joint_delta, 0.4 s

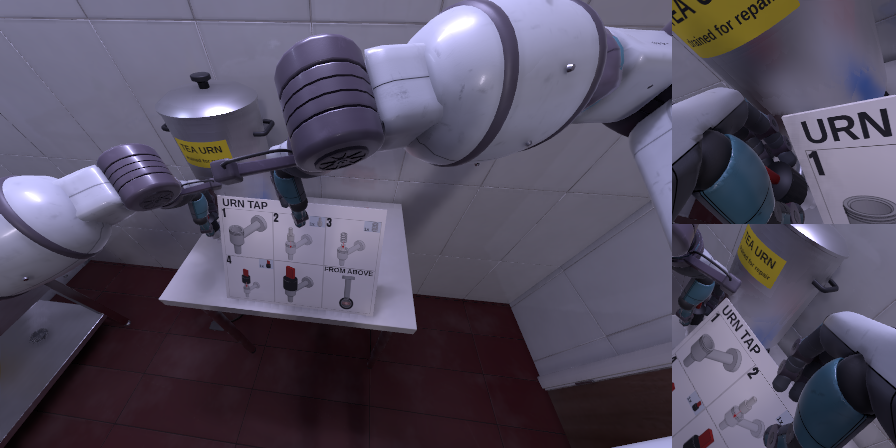R joints 124 37 -88 139 62 -86 87, 521 29 334, 5 3 -100, 96 28 5, 36, tips 21 30 153, 33 86 154, 9 87 154. L joints 81 62 -60 126 43 -89 72, 652 278 188, -2 2 -100, -96 -27 1, 38, tips 21 -28 153, 35 -86 155, 9 -87 155. Torso joints 469. Base. Camera 201 -11 628, 67 -8 -74, -12 -99 0

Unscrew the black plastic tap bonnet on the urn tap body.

R500500500499500500499501t500500500i500500500m500500500 L514575486449718780048510t500505500i499493500m500493500 B500500500
